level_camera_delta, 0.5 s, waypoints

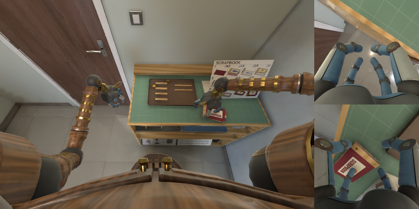R 363 809 423, 2 100 0, 28 0 96, 116, tips 0 -68 179, 68 0 179, 0 68 179, -68 0 179. L -296 815 502, 24 96 14, 94 -20 -27, 40, tips 0 30 179, 30 0 179, 0 -29 179, -30 0 179. Base. Camera 849, 0 87 50, 100 0 0

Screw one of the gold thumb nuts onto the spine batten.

R542507486497499491501t500500500i499500500m500500500r500500500 L500500500500500500501i500500500m500500500r499500500 B500500500
